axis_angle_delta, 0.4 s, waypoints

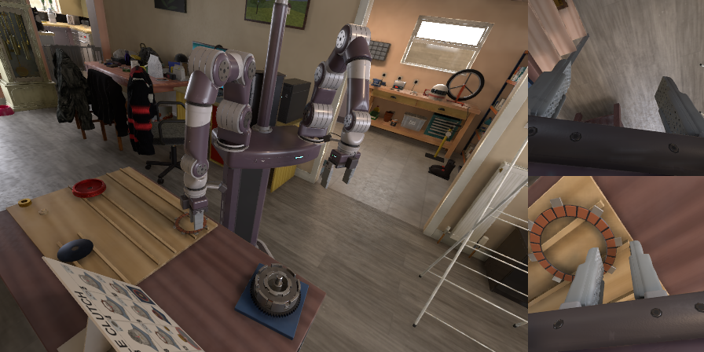R 210 -358 69, 3 2 -100, 100 9 3, 31. L 332 108 239, 0 0 -100, 0 100 0, 94. Base. Camera 841 -518 665, -73 46 -51, 45 88 15

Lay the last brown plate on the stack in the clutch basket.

right position: -0.3 -0.2 -3.8; rotation: -0.76 0.65 -0.02 0.5
left position: 0.1 0.0 0.0
base: 0.0 0.0 0.0
